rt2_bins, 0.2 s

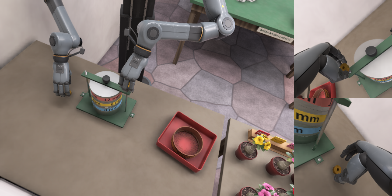R 434 -323 855, 0 -1 -100, 100 2 0, 55, tips 17 11 123, 27 82 125, 6 82 124, -16 83 121. L 519 -43 1029, 0 -1 -100, -89 46 0, 21, tips 16 -27 123, 25 -64 125, 6 -65 124, -14 -60 121. Base. Camera 1005 -62 1639, -56 13 -82, 2 99 14

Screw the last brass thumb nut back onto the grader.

0 128 128 127 128 128 128 110 128 128 128 128 128 128 128 128 128 128 128 128 128 128 128 128 128 128 239 128 128 128 128 128 128 128 128 128 128 128 128 128 128 128
